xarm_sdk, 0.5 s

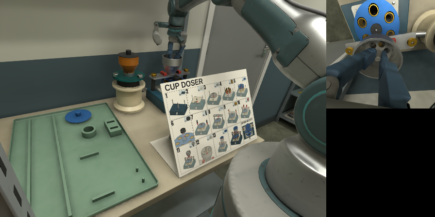R 776 -190 212, 11 -4 -99, 44 90 1, 12. Base. Camera 4 380 483, 70 -50 -50, -54 -84 8
arm.set_servo_cartesian([776.2, -190.0, 212.0, 179.4, 6.4, 154.0])
arm.set_gripper_position(116)
base.move(0.0, 0.0, 0.0)

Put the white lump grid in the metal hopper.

arm.set_servo_cartesian([775.6, -190.1, 211.1, 179.4, 6.5, 154.1])
arm.set_gripper_position(258)
base.move(0.0, 0.2, 0.0)
